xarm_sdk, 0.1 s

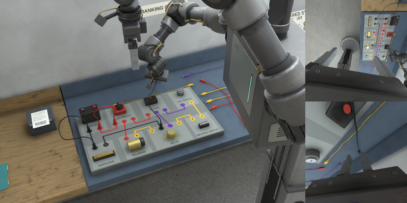R 336 -616 101, -2 -58 -82, 94 -28 18, 28. L 451 -80 590, 0 0 -100, 0 -100 0, 110. Base. Camera 470 828 1135, -6 -78 -63, -99 12 -5
right.set_servo_cartesian([335.9, -616.0, 101.4, 167.8, 33.4, 66.7])
right.set_gripper_position(213)
left.set_servo_cartesian([450.6, -79.6, 589.8, -179.8, 0.1, 0.2])
left.set_gripper_position(850)
base.move(0.0, 0.0, 0.0)

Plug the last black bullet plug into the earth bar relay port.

right.set_servo_cartesian([335.1, -670.5, 85.7, 175.8, 46.0, 70.6])
left.set_servo_cartesian([450.4, -79.6, 589.8, -179.8, 0.1, 0.2])
